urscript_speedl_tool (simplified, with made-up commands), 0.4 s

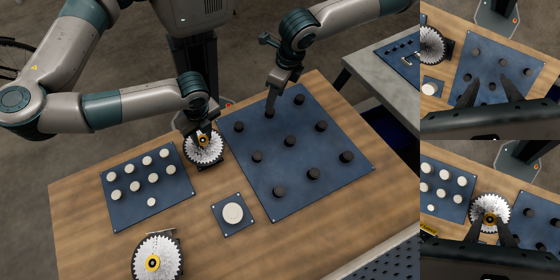R -65 654 315, 0 100 0, 81 0 59, 39. L 181 597 428, 0 100 -1, 58 0 82, 61. Base. Camera 799, -5 90 43, 100 6 0

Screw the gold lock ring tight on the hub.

right: speedl(in_tool([0.000, 0.000, 0.003, 0.01, 0.00, 2.02]), a=5)
right: rq_move(196)
left: speedl(in_tool([0.000, 0.000, 0.000, 0.00, 0.00, 0.00]), a=5)
left: rq_move(134)
set_base([0.000, 0.000, 0.000])
